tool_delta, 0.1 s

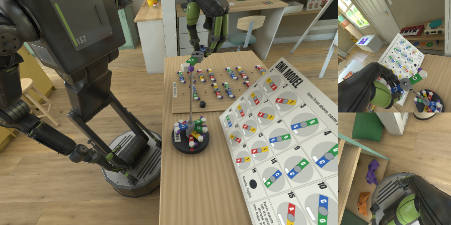R -328 762 420, 54 48 69, 12 77 -63, 96, tips 15 -12 123, 21 106 124, 4 106 125, -13 107 122, -28 104 102. L 68 164 368, -5 100 -8, -82 1 57, 11, tips 15 -35 124, 24 -60 125, 6 -60 125, -10 -43 56, -22 -42 51. Base. Camera 1307, -6 71 70, 100 8 0

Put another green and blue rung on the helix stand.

R500500500500500500500 L501505502501500499489t501482494i498510496m500509496r500500500l501501501 B500500500
